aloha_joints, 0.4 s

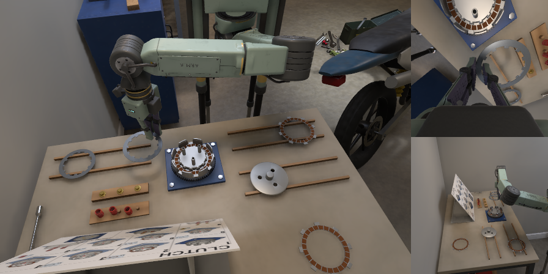R joints -27 111 78 110 66 93 27, 595 -236 115, 1 0 -100, 92 -39 1, 13. Torso joints 618. Base. Camera 1059 -29 661, -63 -7 -77, -7 100 -4
[-0.472, 1.939, 1.355, 1.925, 1.155, 1.629, 0.463, 0.11, 0.618, 0.000, 0.000, 0.000]

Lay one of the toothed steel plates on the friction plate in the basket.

[-0.714, 1.928, 1.282, 2.054, 1.118, 1.648, 0.036, 0.08, 0.618, 0.000, 0.000, 0.000]
